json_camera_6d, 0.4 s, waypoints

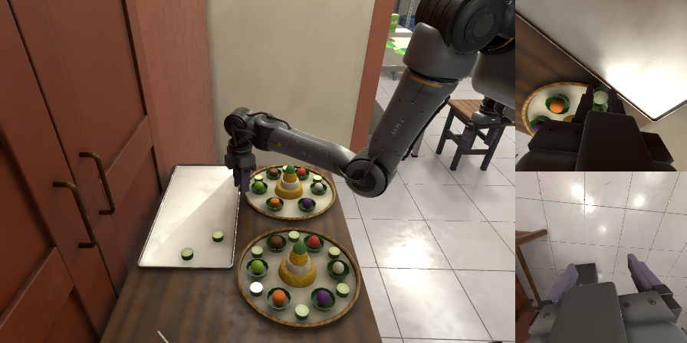R 817 -105 1264, 0 83 55, 97 -13 20, 94. L -48 42 1030, 0 83 55, -49 -48 73, 28. Base. Camera 1462, 0 -83 -55
{"right": {"position": [0.817, -0.105, 1.264], "rotation": [-0.237, -0.537, 0.810, 0.972, -0.130, 0.198], "gripper": 0.094}, "left": {"position": [-0.048, 0.042, 1.030], "rotation": [-0.872, 0.268, -0.409, -0.489, -0.484, 0.726], "gripper": 0.028}, "base": [0.000, 0.000, 0.000]}

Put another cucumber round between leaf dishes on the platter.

{"right": {"position": [0.817, -0.105, 1.264], "rotation": [-0.237, -0.537, 0.810, 0.972, -0.130, 0.197], "gripper": 0.094}, "left": {"position": [-0.003, 0.060, 1.016], "rotation": [-0.872, 0.269, -0.409, -0.490, -0.483, 0.726], "gripper": 0.027}, "base": [0.000, 0.000, 0.000]}
